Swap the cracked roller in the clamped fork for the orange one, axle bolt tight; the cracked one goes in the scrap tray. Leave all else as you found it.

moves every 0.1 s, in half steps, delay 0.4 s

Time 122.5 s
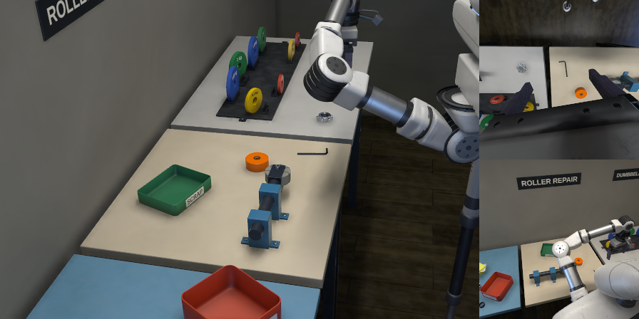C531 R565672664500600501498501400110e542643581

hold
R500494500
R500482500e500482500
R500464500e500464500
R500448500e500450500
R500442500e503448501
R500448500e503452501
R500458500e500458500
R500464500e497460499
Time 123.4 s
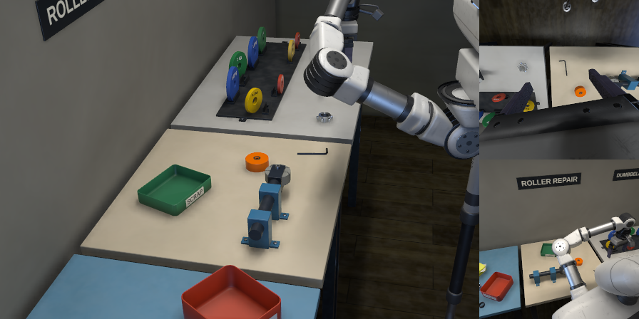C531 R565667664500600501498501400110e542640581

R500472500e497464497
hold
hold
hold
hold
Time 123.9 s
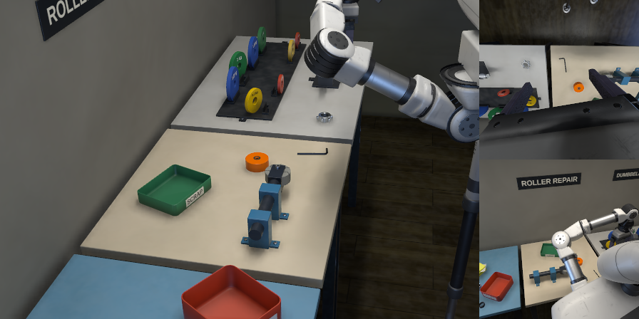C531 R565656664500600501498501400110e543628582

hold
hold
B505495500
B514487500
B523478500
B526475499
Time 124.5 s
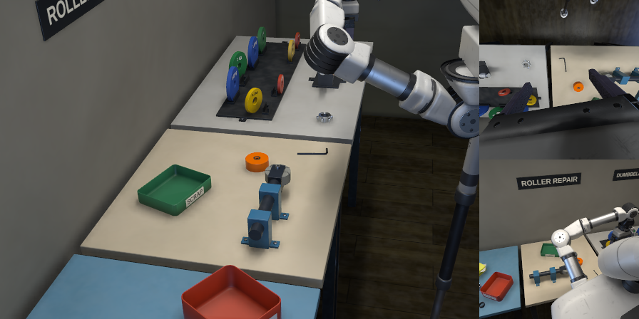C531 R565655664500600501498501400110e542626581

B522478499
B512488500
hold
hold
hold
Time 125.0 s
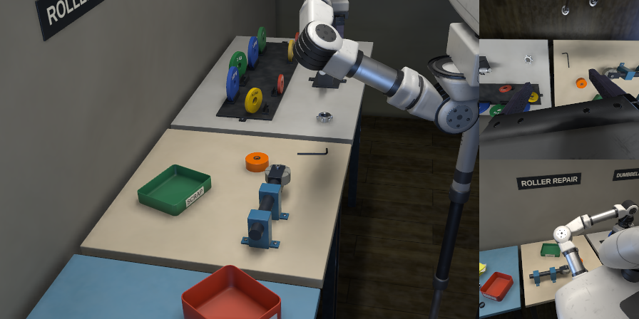C531 R559655669500600501498501400110e535626588

hold
hold
hold
hold
R502494506506498493460
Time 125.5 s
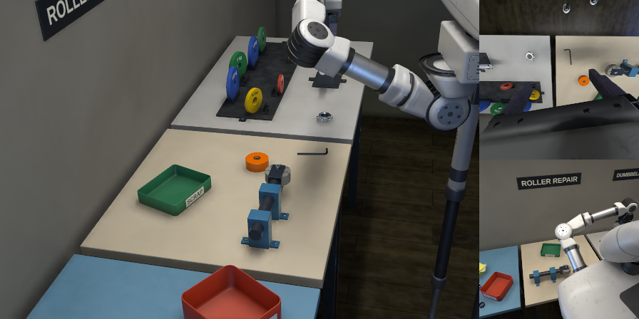C531 R555655674500600501498501400110e532626592

R506488515512496486460
R511472526523492473460
R516456537531488461500
R519434544541486450460
R525412548547486443460
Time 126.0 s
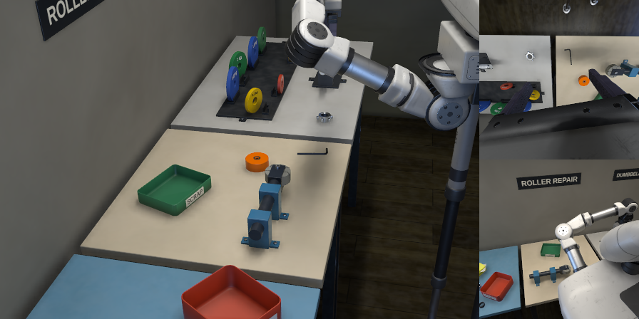C531 R555655674501600502499502400110e532626591

R528390545549486437473
R528374540550488435500
R527360528548492434500
R528350514547494432500
R527342497544500429500
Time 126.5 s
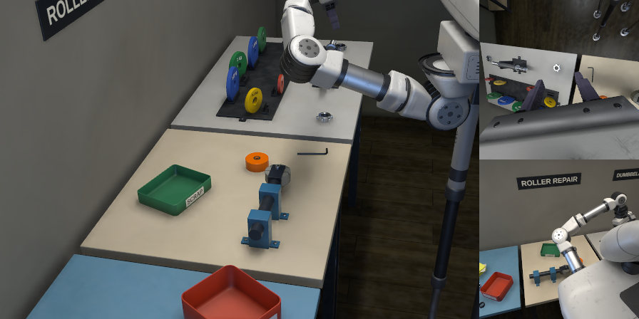C531 R559644682529592527511524404060e528636589

R525338483539506429500
R522338465535512429500
R521340447532518427500
R516348430528526429500
R511358415526534430500
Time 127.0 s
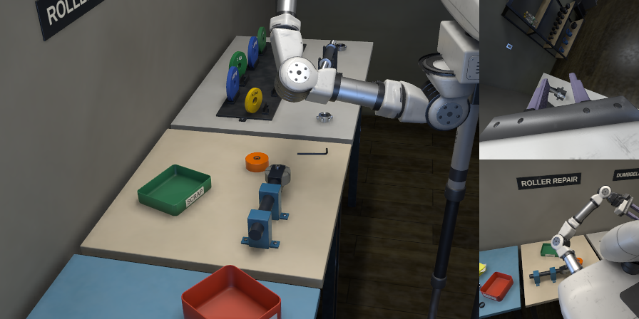C531 R565611689565546560540547421040e524649591

R506370402522544434500
R500384389519550437500
R492400379517558443500
R484416372516562447500
R473434370516568452500
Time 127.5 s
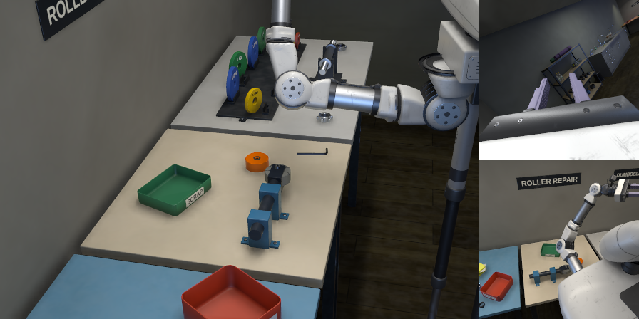C531 R570568674583477550555536425040e524660600

R465450367517570458500e528538575
R454468367517574464500
R446484369520576470500
R435502373522578475500
R426516379524578479500
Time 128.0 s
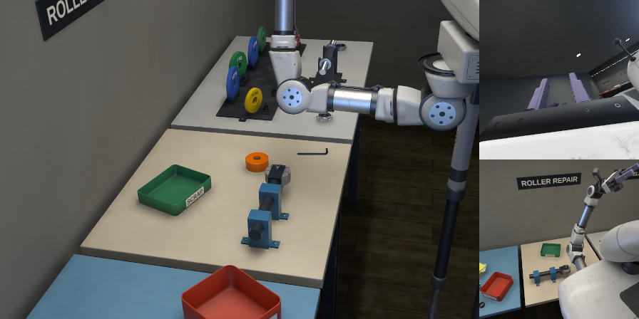C531 R566545644575434504529527408040e527670616

R417534383528578484500
R411548390531576487500
R405566401535576491500
R402578409541574493500
R399594422543572494500
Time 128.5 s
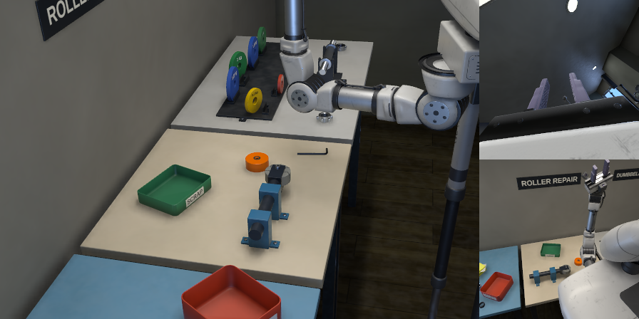C531 R551542613542422454477540411040e537677635

R399606432549570497500
R400620445552566499500e579484562
R405628456556560500500e576478555
R411638466559554501500e573474547
R420644476562548502500e573462543
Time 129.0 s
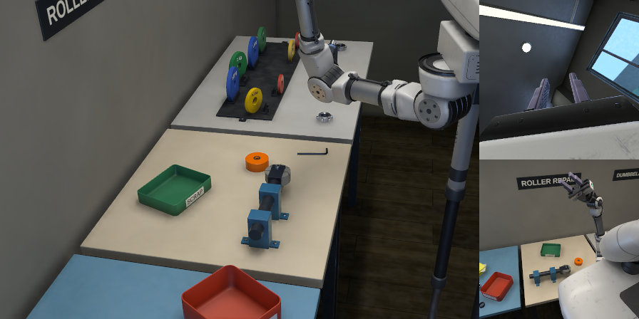C531 R527559589495440420437564455040e554679655

R428650485566542502500
R436652493568536501500
R446656501570528500500
R457658506572522500500
R469660513575514498500
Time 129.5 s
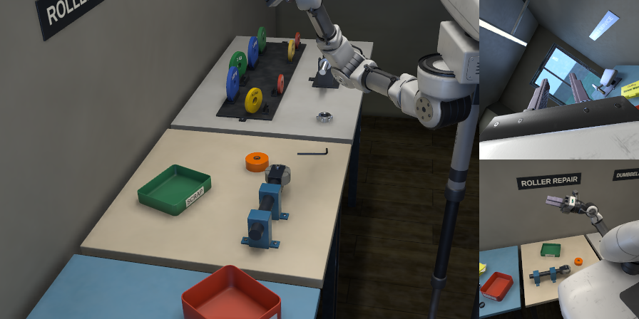C531 R504591579454479414430568521040e572675667

R479658518576508495500
R490658522576498494500
R498658527574492490500
R511658535574484485500
R520654541573478482500
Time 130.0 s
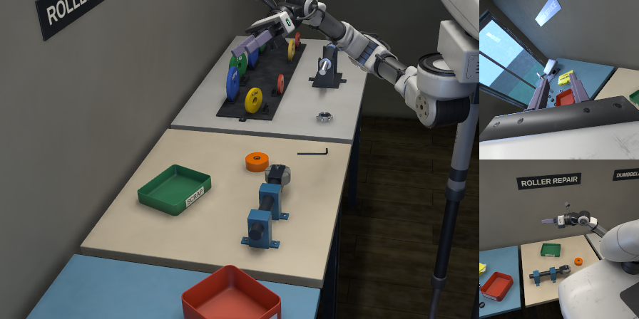C531 R492626579436522426438543566040e584665673

R531648547571472478500
R540642552567468473500
R549628559560464468500
R554616566552464464500
R558598569544466466500
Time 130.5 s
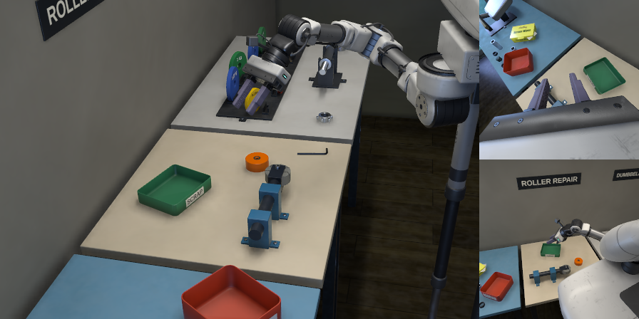C531 R492669587445570455433495574040e587657673

R558584569537468465500
R554564564530472468500
R545548555522478471500
R533530540515486480500
R520516526510490487500
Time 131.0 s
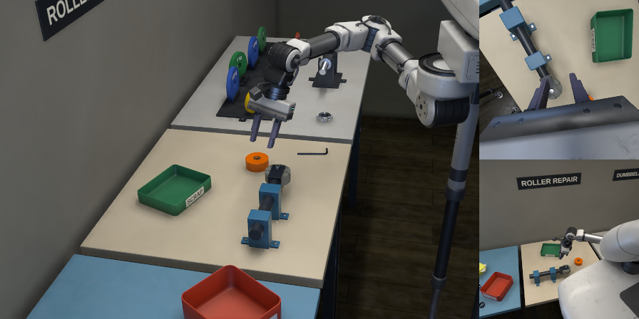C531 R503698601473595481413485547040e586652672

R510506513
R504502505503498497500
hold
hold
hold
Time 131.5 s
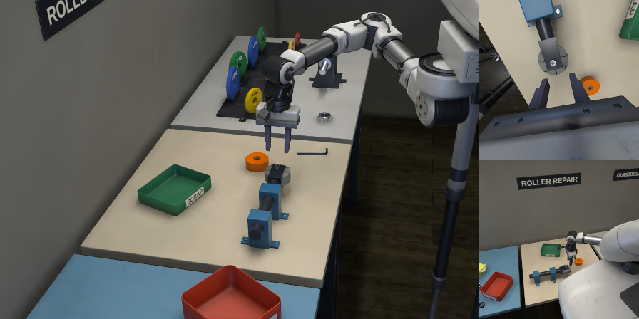C531 R515711614499600499404499526040e586649672

R506500515498510501492
R514500533498522501500
R528502560500542500500
R538504579500556500500
R547510593500568500500
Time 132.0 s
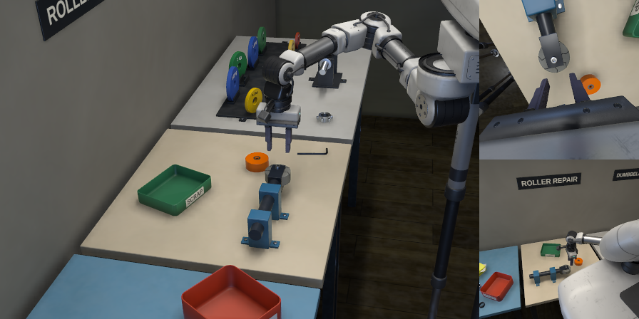C531 R515711615500600500403500526040e586649672

R547514595500572500500
R543522590500574500500
R538530584500574500500
R536538578500574500500e560520503
R535544572500572500500e553524501
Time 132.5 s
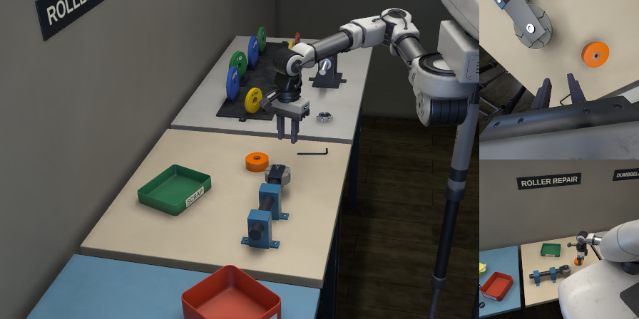C531 R524713633500600500423500564032e601649675

R531550563500570500500e548522501
R526548554500564500500
R517540540500550500500
R512528528500534500500
R506514515500518500500
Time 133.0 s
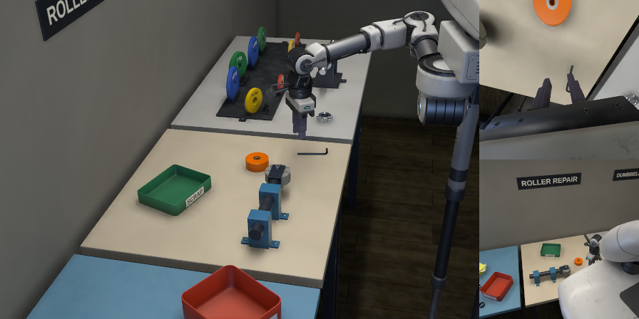C531 R533722652500600500476500597032e619652676

R502504506
R500500500
hold
hold
R499508498500498500492
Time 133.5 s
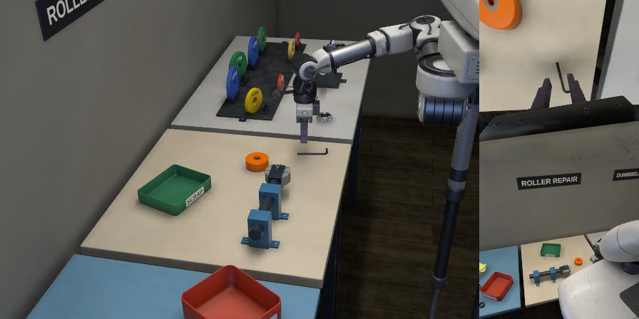C531 R537729660500600500510500600032e625655676

R499516498
R497532499
R497542499
R497548499
R499544498
R499534498
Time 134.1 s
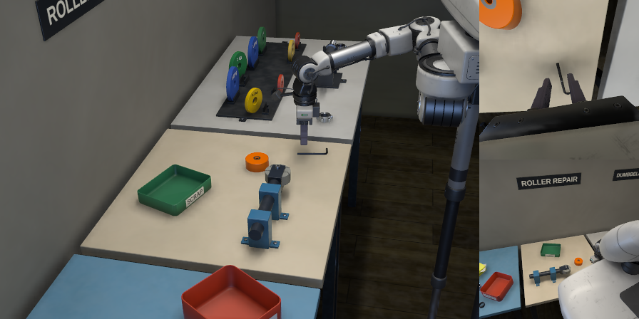C531 R537731660500600500509500600032e624656676

R500524500
R500514500
R500508500
hold
R500502500500500500476
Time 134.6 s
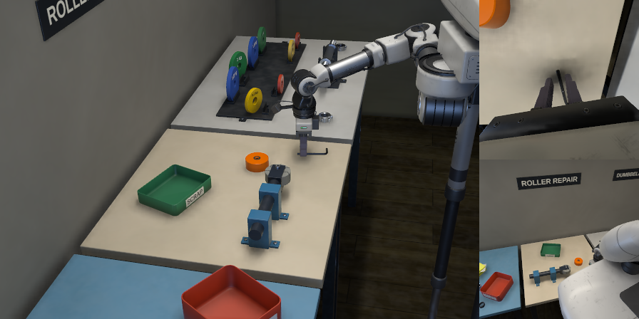C531 R536741659500600500509500600024e623661677

hold
hold
hold
hold
hold
hold
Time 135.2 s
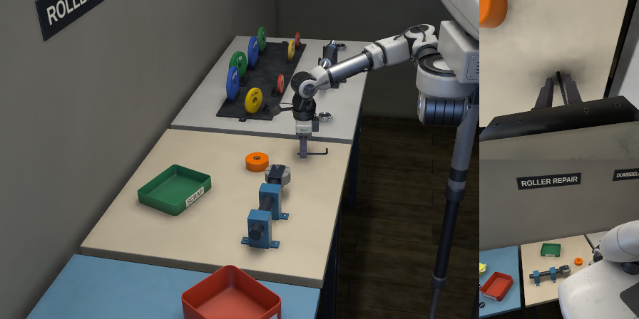C531 R536743659500600499509501600017e623662677

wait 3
R501494502
R500486500
R497468497498502501500
R494452492492502501500
R487432480479504502500
R478422468467506503500
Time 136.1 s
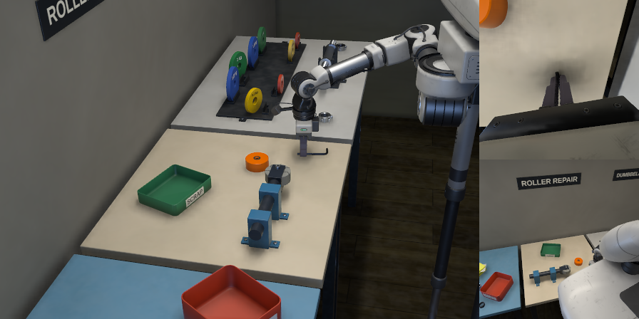C531 R536742660500600500509500600005e623662677

R467414453454508505500
R458414444444508507500
R452422434439510509500
R447434432436512512500
R443450429434512513500
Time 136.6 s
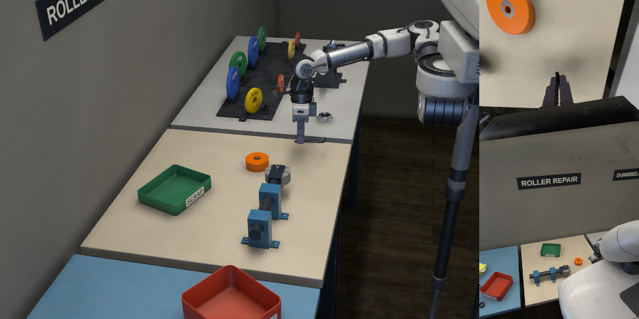C531 R533727655498599484512516598005e624659677

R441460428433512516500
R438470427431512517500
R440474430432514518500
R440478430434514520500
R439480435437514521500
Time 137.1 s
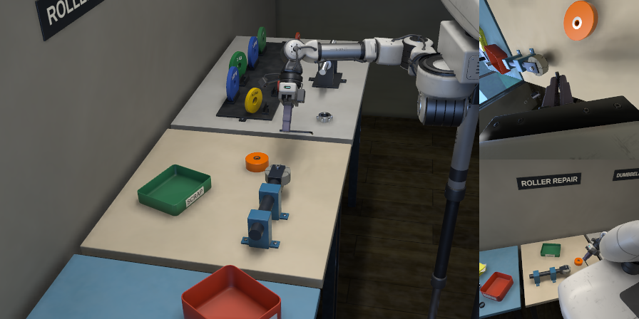C531 R520710638486576436516565574005e620670677

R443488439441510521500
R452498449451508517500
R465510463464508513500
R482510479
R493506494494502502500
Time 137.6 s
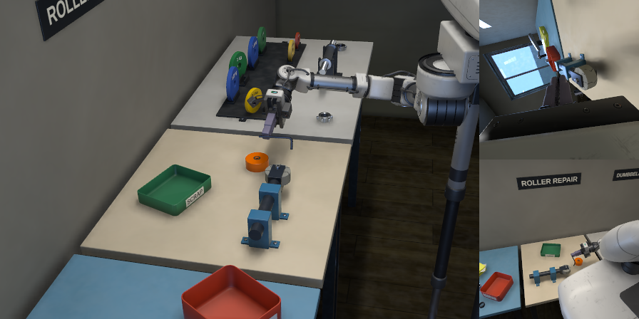C531 R505704621469527409509596526000e614697672

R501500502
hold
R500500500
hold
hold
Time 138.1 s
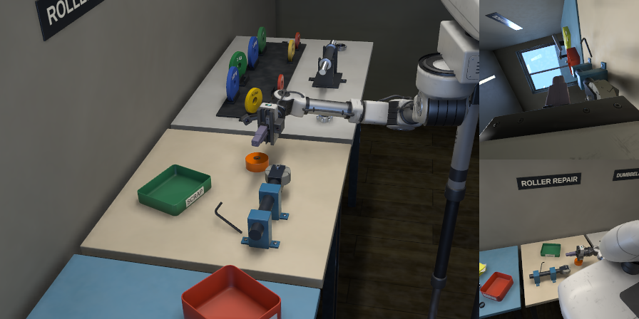C531 R499705615464505407502600505000e610713664

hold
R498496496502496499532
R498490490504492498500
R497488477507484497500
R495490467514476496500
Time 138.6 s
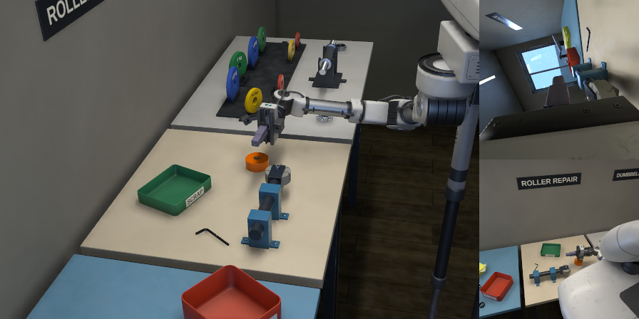C531 R499705615464505407502600505000e610713664

R493494459518470497500
R491500458518468497500
R492504456518466497500
R493504457519466498500
R493504457520464500500
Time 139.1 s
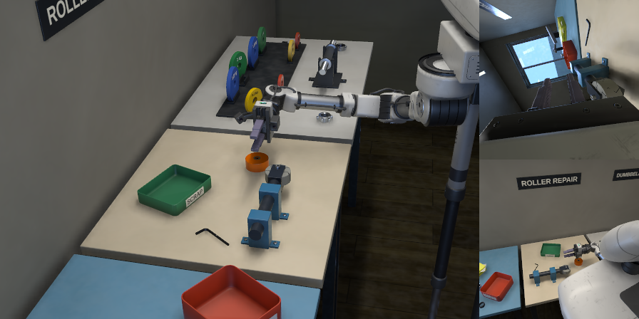C531 R498703610476512404503599512032e604708667

R492504460520466500500
R491506458520466502500
R492506460520466502500
R492506460519464505500
R490504461519466505500
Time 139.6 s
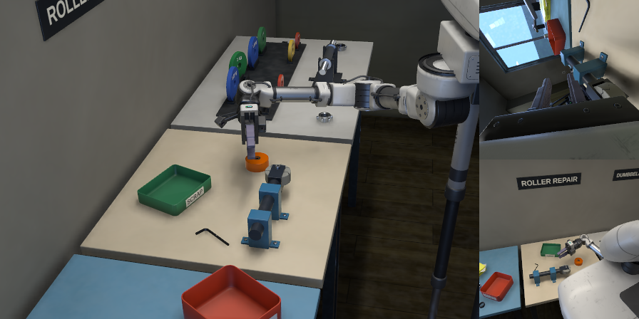C531 R496704599506528404498596528032e585697667

R490504461518466507500
R490504463518466507500
R489506464517466510500
R489504464517466510500
R489504464517466510500
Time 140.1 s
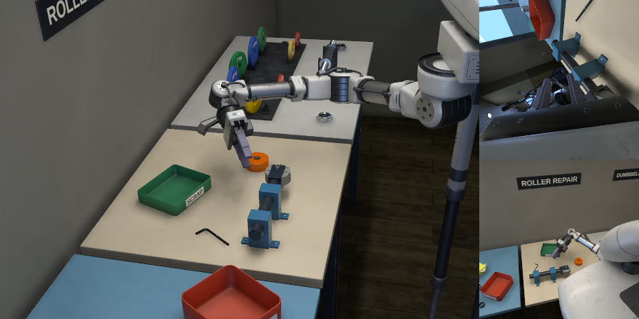C531 R494705591529543414486590540032e565687661

R488504462516466513500
R486504462516466513500
R487504464514466513500
R485504465514466513500e457458445
R485506465513466516500e459446446
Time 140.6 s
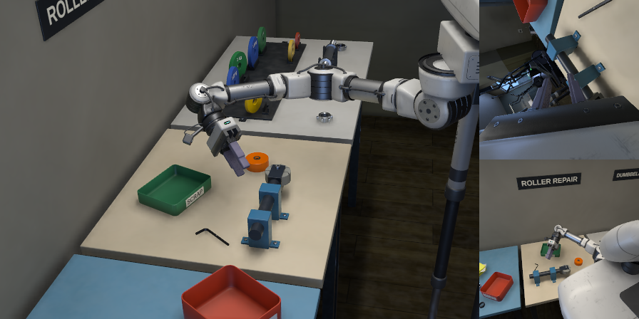C531 R492706581548557434466582546032e549678650

R484502463512466517500
R484502463510466518500e467448443
R484504463510466518500e471454443
R482504464510466518500e475454441
R483506466508466518500e479464446
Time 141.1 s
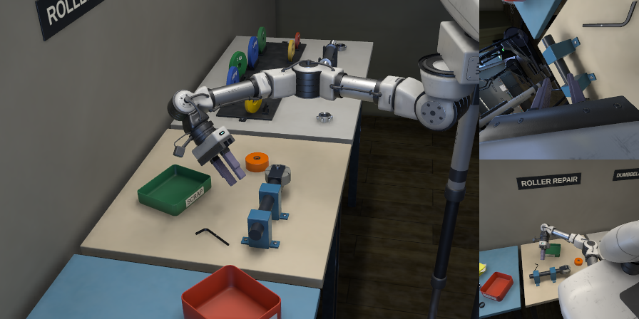C531 R488708572557572460441570542032e537668636

R482506469506464519500e482468449
R484508474504464520500
R487512480504466520500
R487516486504466520500
R489520490502466521500
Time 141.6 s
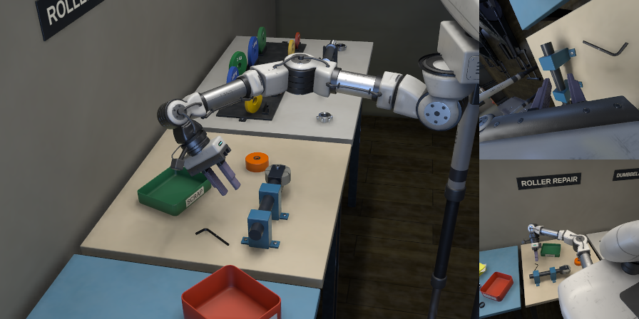C531 R483709563554582483422557526032e530658622

R491522493501466522500
R491524495500466520500
R492524497500466520500
R493526499497466519500
R496526502495466519500
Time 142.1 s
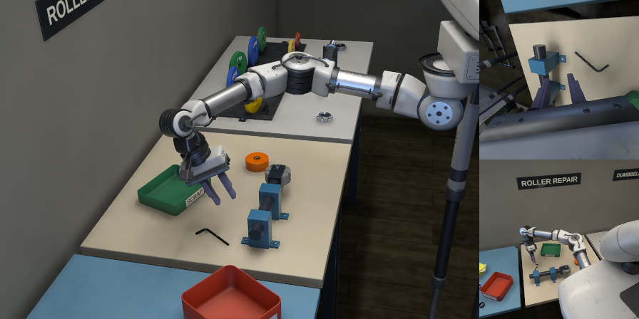C531 R480712559541591499409541501032e528654614

R496528502495466519500
R496528500493466518500
R493528499493466518500
R493526499490466517500
R495526498490466517500
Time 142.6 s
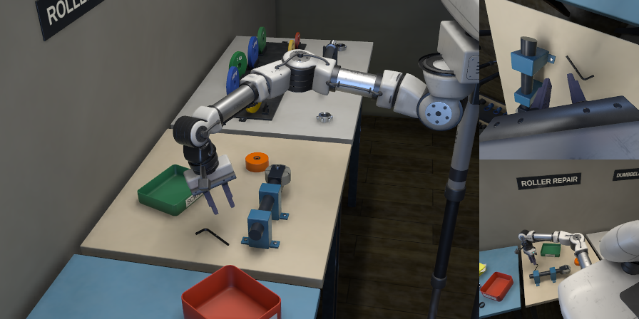C531 R479719558524597507407525473032e528654617

R496524500489468516500
R497524499491470515500
R497518499494476511500
R499512498494484507500
R499506498497492503500
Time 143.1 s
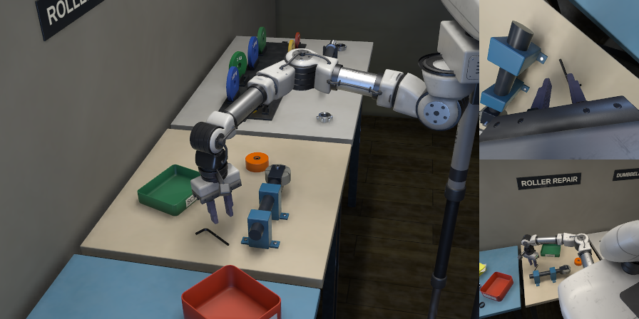C531 R477725558509599505416510447032e531655623

R500502500
hold
hold
hold
R500508500500502500492
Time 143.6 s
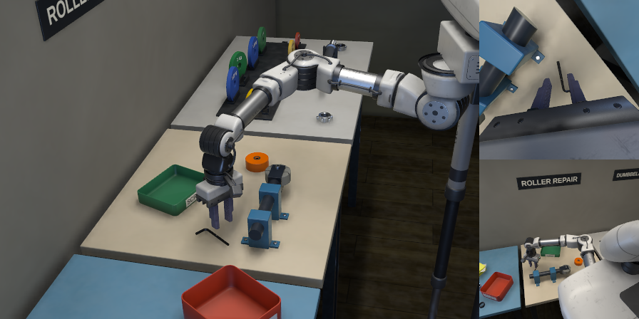C531 R477729558500600500426500432032e533658628

R499518498
R500534496500504500500
R500544496499506498500
R501548497
R501546497500504500500
R501536497
R502526499
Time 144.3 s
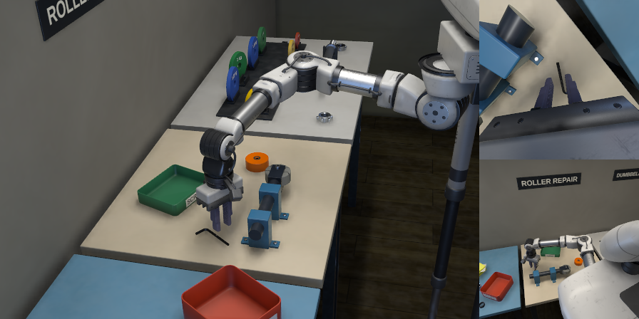C531 R477731558500600500426500433024e532659628

R498514501
hold
R500502500
R500502500498500501476
hold
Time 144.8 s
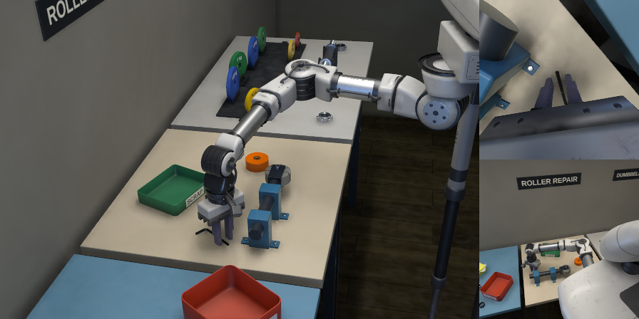C531 R477742557500600500423500436024e532664627

hold
hold
hold
hold
hold
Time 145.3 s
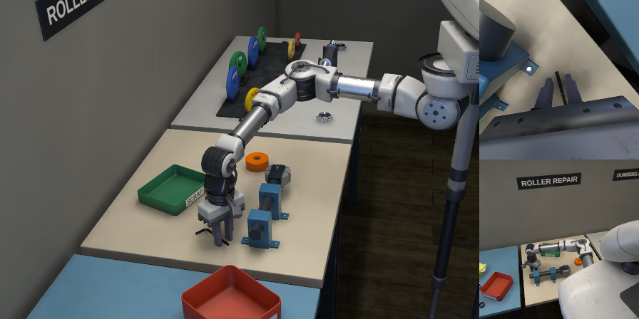C531 R477743557500600500423500436024e532665627

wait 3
R496494500500502500500
R492486501500504500500
R490470507502510499500
R490458513501518497500
R498450525502532495500
